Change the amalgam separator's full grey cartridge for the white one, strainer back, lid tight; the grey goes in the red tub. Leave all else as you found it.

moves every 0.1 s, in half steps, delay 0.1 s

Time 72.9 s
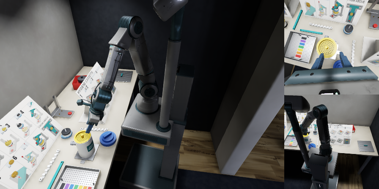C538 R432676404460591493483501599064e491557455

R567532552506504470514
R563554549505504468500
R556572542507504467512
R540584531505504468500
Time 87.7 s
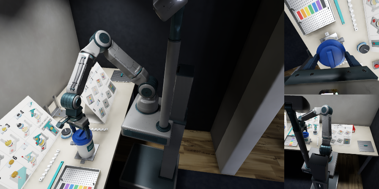C538 R421682395500600500410500543087e446581467

R500502500500500500460
R500502500500500500490
R500502500500500500490
R500502500500500500490
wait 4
R500502500500524500500
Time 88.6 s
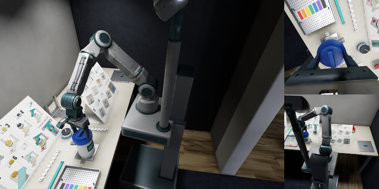C538 R421682394500600500410500543075e446581467

R500502500500550500500
R500502500500580500500
R502502499500602500500
R502502499500612500500
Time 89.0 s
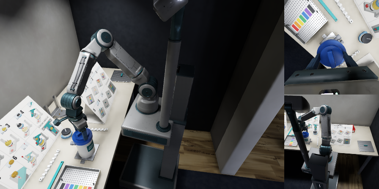C538 R421682394500600500435500576075e449578465

R502502499500614500500
R502502499500614500500
R502502499498614501500
R503502498498612501500
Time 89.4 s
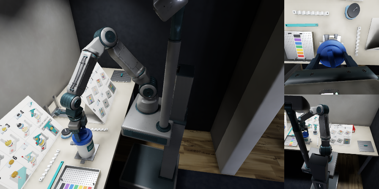C538 R421682395500600500512500599075e456573458

R502502496498612501500
R502502496497614499500
R502502496497614499500
R501502494498614501500
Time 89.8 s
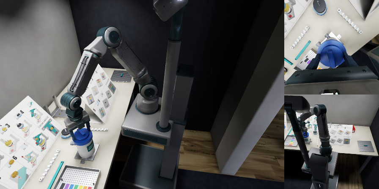C538 R421682395501600501581499559075e461570452

R499502496498614501500
R498502494498614501500
R498502494498614501500
R498502494498614501500
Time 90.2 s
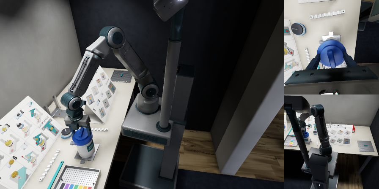C538 R422682395501600501598499481075e466568447

R497502495498612501500
R497502495499612503500
R497502495499614503500
R495502496499614503500
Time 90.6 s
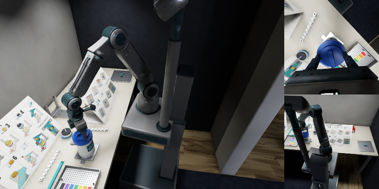C538 R422683395501600500545500410075e470567441

R495502496499614503500
R495502496500614500500
R495502496500614500500
R494502499501614502500
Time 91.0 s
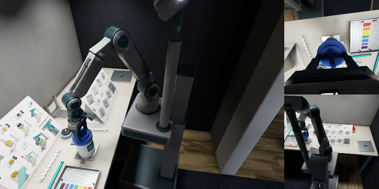C538 R422683395501600500465500406075e474567437

R494502499501614502500
R496502501501614502500
R496502501500610500500
R496502501500596500500
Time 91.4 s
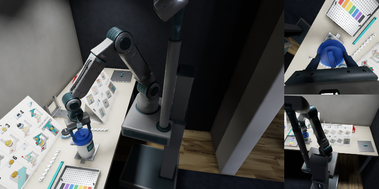C538 R422683395500600500412500453075e476567434

R498502501500580500500
R498502501500564500500
R498502501500550500500
R498500501500536500500
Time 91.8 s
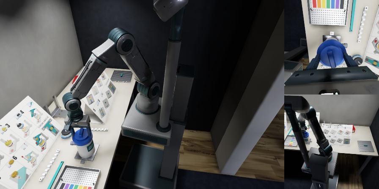C538 R422683395500600499400500509075e479567430

R498500501502526499500
R498500501502524499500
R500502500500496500500
hold
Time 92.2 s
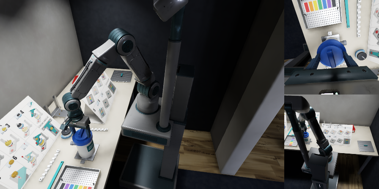C538 R422683395500600500402500521075e479567429

hold
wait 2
R500502500500496500520
hold
hold
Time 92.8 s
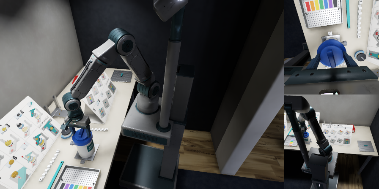C538 R422683395500600500401500517093e479567430

hold
R502496499500500500506
R500464500
R500432500498500504500
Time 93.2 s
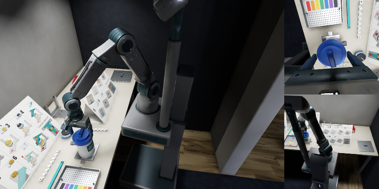C538 R422682395500600500401500516101e479567430

R499430498492498513500
R499448498484500520504
R498462497480500525500
R502464499480500528500
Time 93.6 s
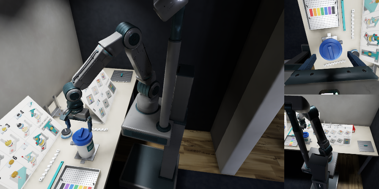C538 R421670395492600494402493516105e487562438

R507464503480500528500
R509464506480500525505
R510468508480500525500
R513474508482500524500
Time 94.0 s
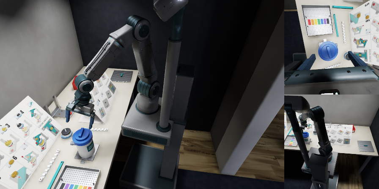C538 R422662395473594480404477518110e497557449

R514482507486500519500
R512490507490500514500
hold
hold
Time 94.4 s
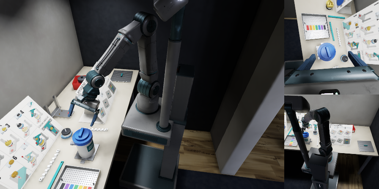C538 R424657397460587470409466521110e505555458

hold
hold
hold
hold
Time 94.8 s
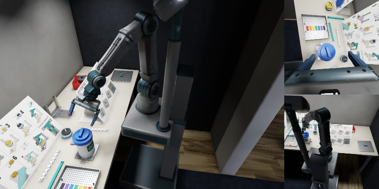C538 R425657397460586470409465522110e505555458

hold
hold
hold
hold
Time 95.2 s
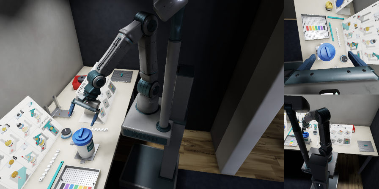C538 R425657397460586470409465522110e505555458

hold
hold
hold
hold
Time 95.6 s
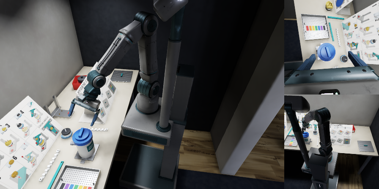C538 R425657397460586470409465522110e505555458

done
